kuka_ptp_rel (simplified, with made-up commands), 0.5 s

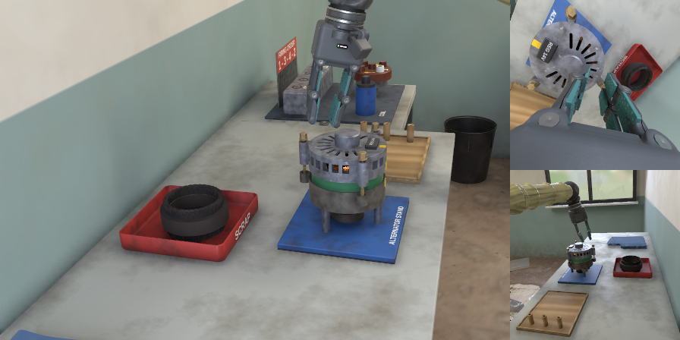R joints 119 40 76 100 102 83 -32, 781 -134 978, 24 4 -97, 97 1 24, 28. Torso joints 431. Camera 893 836 1318, 1 -91 -41, -100 2 -6

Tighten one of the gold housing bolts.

PTP_REL {A1 -4.04, A2 -2.37, A3 3.35, A4 -7.33, A5 3.06, A6 7.02, A7 -54.84}
